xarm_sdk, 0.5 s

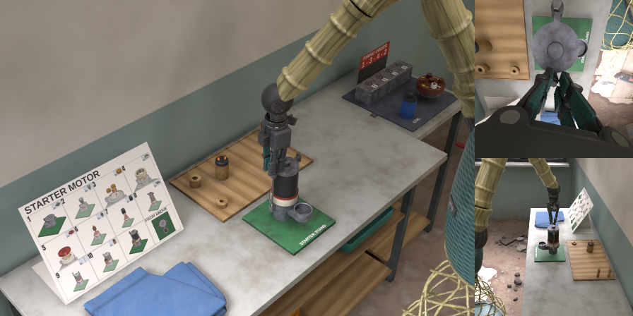R 659 -193 244, 0 0 -100, -54 84 0, 14. Camera 689 1177 1358, 4 -78 -62, -100 -5 0
arm.set_servo_cartesian([659.2, -193.2, 244.0, -179.8, 0.1, -147.0])
arm.set_gripper_position(106)

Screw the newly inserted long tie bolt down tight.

arm.set_servo_cartesian([659.0, -192.2, 243.9, -179.7, 0.1, -87.7])
